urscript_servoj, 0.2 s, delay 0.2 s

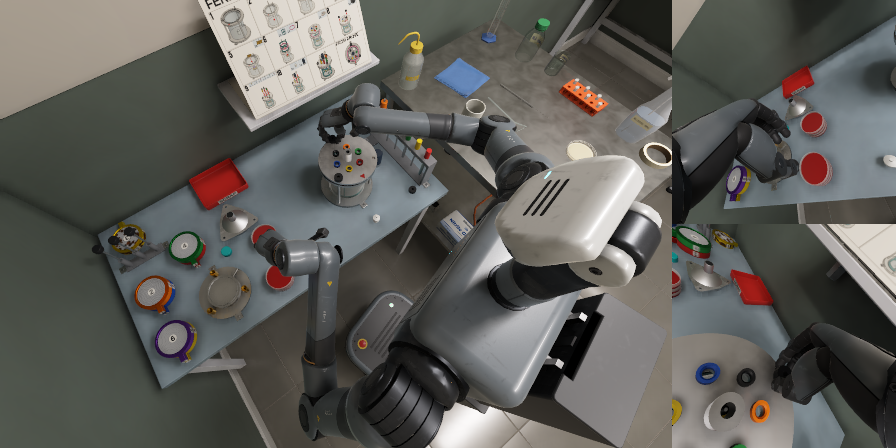R joints 28 56 -34 96 52 -54 15, 643 -282 184, 1 0 -100, 94 34 1, 17, tips 17 28 123, 25 60 124, 6 63 124, -13 40 59. L joints 9 27 -34 133 2 -97 45, 475 133 244, 1 1 -100, -100 -3 -1, 37, tips 17 -20 124, 26 -73 125, 6 -73 125, -13 -40 66. Torso joints 781. Base. Camera 177 230 1043, 27 -30 -92, -77 -64 -2
servoj([0.4905, 0.9694, -0.5865, 1.6821, 0.9142, -0.9413, 0.2573]) # right
rq_move(210) # right
set_thumb([0.017, 0.028, 0.123]) # right
set_index([0.025, 0.060, 0.124]) # right
set_middle([0.006, 0.063, 0.124]) # right
set_ring([-0.013, 0.040, 0.059]) # right
servoj([0.1618, 0.4766, -0.5868, 2.3268, 0.0323, -1.6932, 0.7931]) # left
rq_move(157) # left
set_thumb([0.017, -0.020, 0.124]) # left
set_index([0.026, -0.073, 0.125]) # left
set_middle([0.006, -0.073, 0.125]) # left
set_ring([-0.013, -0.040, 0.066]) # left
set_torso([0.781])
set_base([0.000, 0.000, 0.0000])

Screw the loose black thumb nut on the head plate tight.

servoj([0.4612, 0.9167, -0.5811, 1.7115, 0.6764, -1.0244, 0.5746]) # right
rq_move(249) # right
set_thumb([0.023, 0.071, 0.101]) # right
set_index([0.023, 0.035, 0.112]) # right
set_middle([0.006, 0.038, 0.111]) # right
set_ring([-0.013, 0.042, 0.057]) # right
servoj([0.1633, 0.4758, -0.5887, 2.3262, 0.0310, -1.6944, 0.7939]) # left
set_index([0.026, -0.074, 0.125]) # left
set_ring([-0.013, -0.040, 0.067]) # left
